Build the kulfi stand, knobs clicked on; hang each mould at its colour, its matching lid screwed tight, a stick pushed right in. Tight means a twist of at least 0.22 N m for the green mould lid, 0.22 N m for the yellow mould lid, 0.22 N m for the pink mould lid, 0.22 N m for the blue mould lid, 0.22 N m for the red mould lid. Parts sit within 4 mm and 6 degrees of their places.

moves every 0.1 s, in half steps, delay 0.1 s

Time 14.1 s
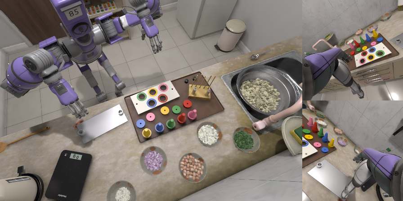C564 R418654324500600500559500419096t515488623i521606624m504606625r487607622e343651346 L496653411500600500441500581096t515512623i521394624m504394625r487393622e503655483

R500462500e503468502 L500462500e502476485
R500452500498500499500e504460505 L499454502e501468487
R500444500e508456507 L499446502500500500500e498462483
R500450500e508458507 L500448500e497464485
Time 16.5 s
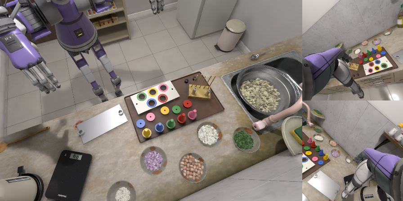C564 R418599325501600499559498419096t515488623i521606624m504606625r487607622e345598355 L496598411500600499441501581096t515512623i521394624m504394625r487393622e498608476

R503500495502500501500e500488504 L503500495502500501500
R503508495e503500499
Re503502499 L500496500
hold
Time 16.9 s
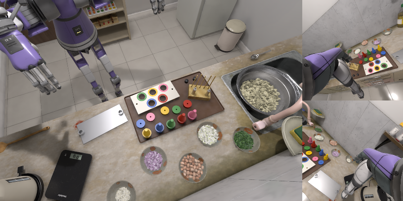C564 R419599323500600500559500419096t515488623i521606624m504606625r487607622e345594356 L496599410499600500441499581096t515512623i521394624m504394625r487393622e498606477

hold
hold
hold
Li501500500r500511501
Li502500500m501500500r500542494
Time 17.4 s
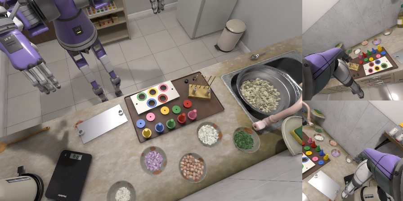C564 R419599324500600500559500419096t515488623i521606624m504606625r487607622e345595356 L496598410500600500441500581096t515512623i521394624m504394625r487394622e498606477

Li502500500m502500500r502563467
Lr503550448
Lr502523456
Lr501502478
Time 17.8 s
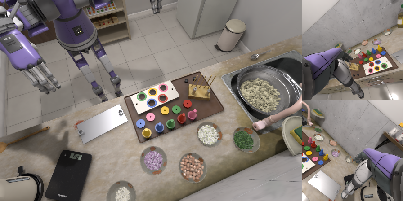C564 R419599324500600500559500419096t515488623i521606624m504606625r487607622e345595356 L496598410500600500441500581096t515512623i523394624m506394625r490460580e498606477

Lr500500492
hold
Lr500500498
Ri501500500r500489501
Ri502500500m501500500r500458494
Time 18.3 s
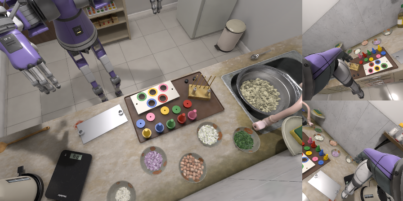C564 R419598324500600500559500419096t515488623i521606624m504606625r487607622e345595356 L496598410500600500441500581096t515512623i523394624m506394625r490460566e498606477

Ri502500500m502500500r502437467
Rm502500500r503450448
Rr502479458
Rr501496480
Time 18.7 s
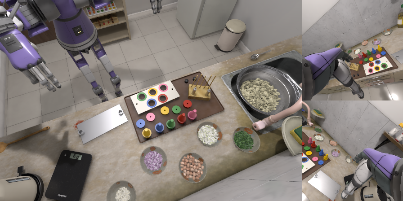C564 R419598324500600500559500419096t515488623i523605624m506606625r489543590e345595356 L496598410500600500441500581096t515512623i523394624m506394625r490460566e498606477

Rr500499493
Rr500500495
Rr500501496 B501501500
B502504498
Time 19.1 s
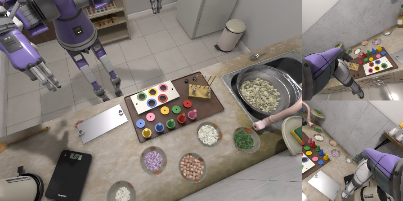C564 R419598324500600500559500419096t515488623i523606624m506606625r490539568e345595356 L496598410500600500441500581096t515512623i523394624m506394625r490460566e498606477

B505507496
B507511495
B509515493
B512518492
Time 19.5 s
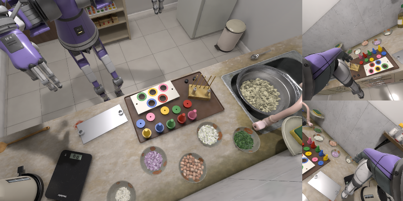C564 R420598324500600500558499419096t515488623i523606624m506606625r490540566e347595357 L499598409500600500442500581096t515512623i523394624m506394625r490460566e501606476

B514522490
B516525489
B517527487
B520530486
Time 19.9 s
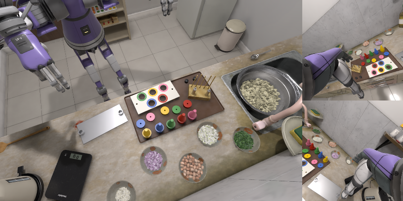C564 R427598323500600500556500417096t515488623i523606624m506606625r490540566e355595358 L508598406500600500444500583096t515512623i523394624m506394625r490460566e512606473

B521532485
B522534484
B523536483
B524537482
